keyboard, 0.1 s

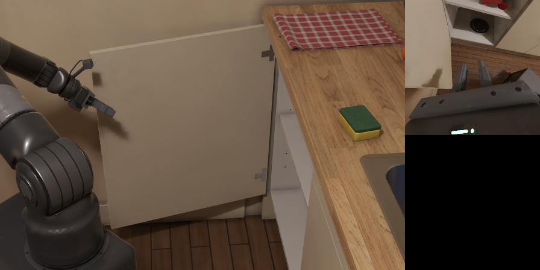R -279 1050 1564, 78 63 5, 33 -35 -88, 26. Camera 1260, 0 59 81, 100 1 0

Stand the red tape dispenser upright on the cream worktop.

> d24 f3 s4 k1 q2 z40
